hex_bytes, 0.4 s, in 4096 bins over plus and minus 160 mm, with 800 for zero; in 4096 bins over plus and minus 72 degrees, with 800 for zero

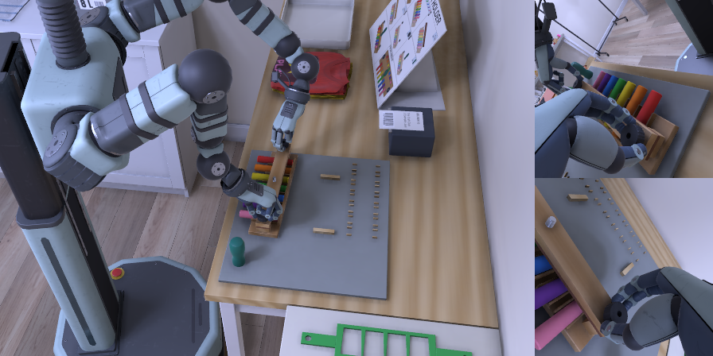R -49 1058 924, -1 100 0, 100 1 -3, 21, tips 13 23 104, 20 56 105, 5 57 105, -8 35 47. L 3 1058 1170, 0 100 -1, 49 0 87, 21, tips 13 -22 104, 20 -56 105, 4 -56 105, -8 -36 47. Base. Camera 1908, -3 71 70, 100 4 0

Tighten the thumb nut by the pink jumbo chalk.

7FC8077FC7FF809C30EBC7FB7F480280080080080080080080080080080B8088047FD803C2AEDF8008008008097F280280C7F980C800800800800800800
